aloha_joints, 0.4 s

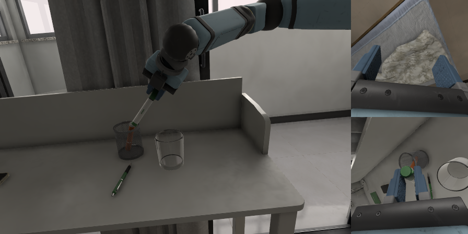R joints 12 94 -19 90 51 -91 -18, 440 -849 961, -12 -67 -73, -37 72 -59, 19. L joints 111 10 -90 79 -70 97 -110, 589 -26 1146, 0 0 -100, 0 100 0, 94. Torso joints 194. Camera 850 -394 1124, -67 -64 -37, -67 74 -8
[1.942, 0.180, -1.572, 1.385, -1.222, 1.699, -1.913, 1.00, 0.214, 1.634, -0.333, 1.570, 0.895, -1.590, -0.319, 0.20, 0.194]

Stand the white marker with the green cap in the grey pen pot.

[1.942, 0.181, -1.572, 1.386, -1.222, 1.699, -1.913, 1.00, 0.289, 1.507, -0.237, 1.440, 0.758, -1.623, -0.804, 0.00, 0.194]
